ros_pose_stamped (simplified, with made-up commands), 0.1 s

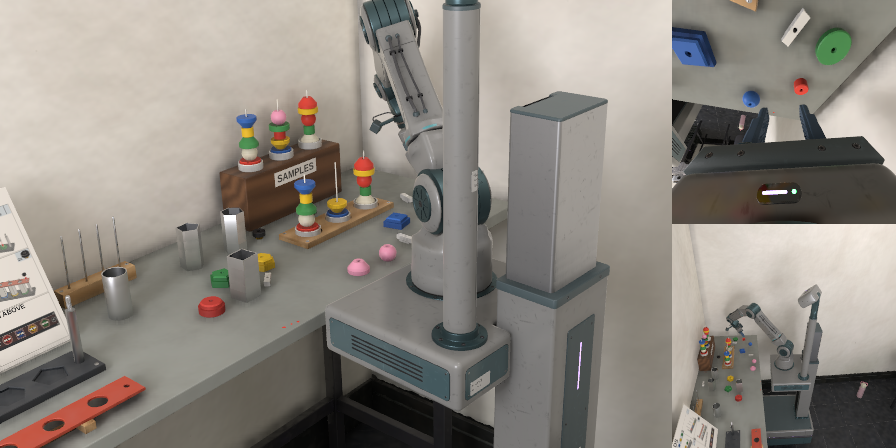R 424 -386 99, -37 -21 -90, 47 -88 1, 44. Base. Camera -842 1127 789, 67 -63 -39, -70 -71 -5
pose: {position: {x: 0.4243, y: -0.3861, z: 0.0990}, orientation: {x: 0.947, y: 0.236, z: -0.212, w: 0.056}}
gripper: {position: 0.0439}
base: {forward: 0.0000, left: 0.0000, turn_left: 0.000}

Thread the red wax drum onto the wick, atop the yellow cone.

pose: {position: {x: 0.4168, y: -0.4217, z: 0.0818}, orientation: {x: 0.947, y: 0.236, z: -0.211, w: 0.058}}
